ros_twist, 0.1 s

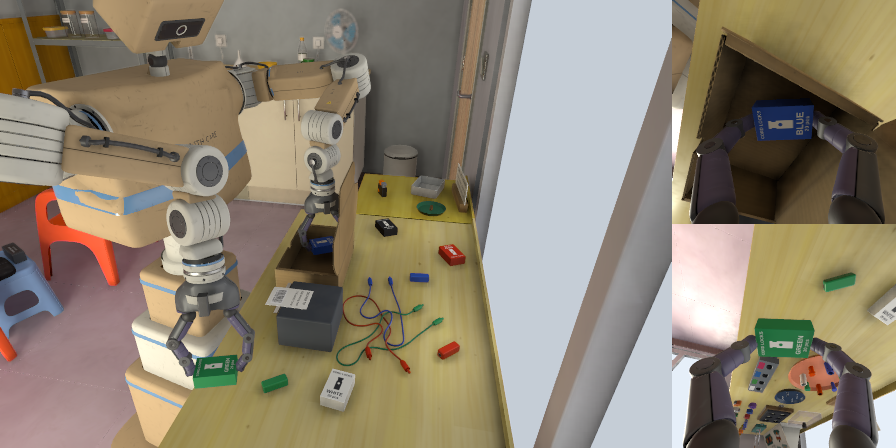R 372 -343 112, 12 -20 -97, 85 52 0, 58, tips 0 -38 146, 0 37 146. L 319 156 47, 0 0 -100, 73 69 -1, 58, tips 0 37 146, 0 -38 146. Base. Camera 748 -721 633, -36 80 -48, 91 41 0

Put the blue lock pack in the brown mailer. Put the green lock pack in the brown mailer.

right_twist: {linear: {x: 0.000, y: 0.000, z: 0.000}, angular: {x: 0.00, y: 0.00, z: 0.00}}
right_gripper: {position: 0.043}
right_thumb: {thumb_x: 0.000, thumb_y: 0.000, thumb_z: 0.000}
right_index: {index_x: 0.000, index_y: 0.000, index_z: 0.000}
left_twist: {linear: {x: 0.000, y: 0.001, z: -0.063}, angular: {x: 0.02, y: -0.02, z: 0.00}}
left_gripper: {position: 0.044}
left_thumb: {thumb_x: 0.000, thumb_y: 0.000, thumb_z: 0.000}
left_index: {index_x: 0.000, index_y: 0.000, index_z: 0.000}
cmd_vel: {linear: {x: 0.000, y: 0.000}, angular: {z: 0.00}}
